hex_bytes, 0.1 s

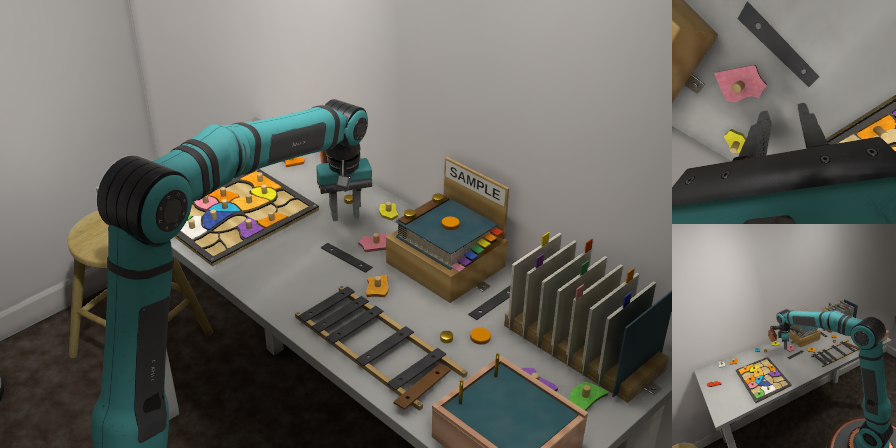R -23 1142 1638, -1 100 1, -98 -1 -20, 36. Base. Camera 1212, -2 58 81, 100 4 0

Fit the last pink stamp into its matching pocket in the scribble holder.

84775B832800801886AB2800800800
